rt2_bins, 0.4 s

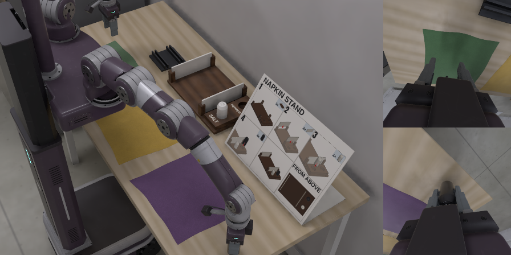R 191 -736 58, 0 0 -100, -63 -78 0, 39. L 300 325 145, 0 0 -100, 0 -100 0, 56. Base. Camera -346 -1374 1404, 36 59 -72, 85 -52 0

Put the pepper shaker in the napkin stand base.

0 129 129 145 128 128 128 177 128 128 128 128 128 128 103 128 128 128
